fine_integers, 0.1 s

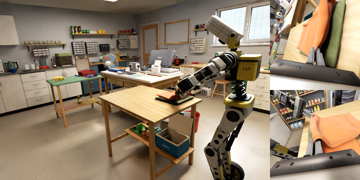R 409 -103 85, 12 94 -32, 99 -13 -2, 4. L 431 106 92, 63 -55 -55, -62 7 -78, 6. Base. Camera -259 1358 549, 67 -69 -27, -72 -69 -5
40853,-10258,8469,-15660,-13526,-10978,424,43143,10581,9241,-14796,21176,-13483,601,0,0,0

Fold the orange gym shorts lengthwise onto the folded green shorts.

42180,-10449,9969,-15858,-13547,-10868,121,44412,10378,10603,-14741,21083,-13507,561,-8,-1,-2
